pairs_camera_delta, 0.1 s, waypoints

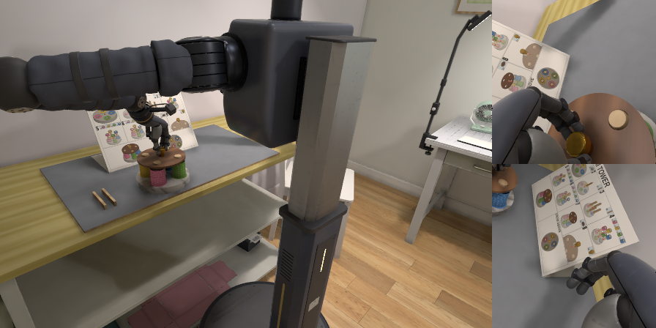R -53 -296 1248, -4 89 45, -99 3 -15, 54, tips 15 12 125, 24 81 125, 7 82 126, -10 40 66, -22 40 59. L -283 -49 998, -5 89 45, -19 43 -88, 23, tips 16 -29 124, 23 -67 125, 6 -66 125, -9 -40 63, -21 -40 57. Base. Camera 550, 4 -89 -45

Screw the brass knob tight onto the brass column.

R: position x=+0 y=-1 z=+1 grip=+1 thumb thumb_x=+0 thumb_y=+0 thumb_z=+0 index index_x=+0 index_y=+0 index_z=+0 middle middle_x=+0 middle_y=-1 middle_z=+0 ring ring_x=+0 ring_y=+0 ring_z=+0 little little_x=+0 little_y=+0 little_z=+0 | L: position x=-1 y=+0 z=+1 rotation rx=-1.0 ry=+21.8 rz=+10.9 grip=-15 thumb thumb_x=+0 thumb_y=-6 thumb_z=-1 index index_x=+0 index_y=+4 index_z=-1 middle middle_x=+1 middle_y=+4 middle_z=-1 ring ring_x=+0 ring_y=+0 ring_z=-4 little little_x=+0 little_y=+0 little_z=-3 | base forward=+0 left=+0 turn_left=+0.0
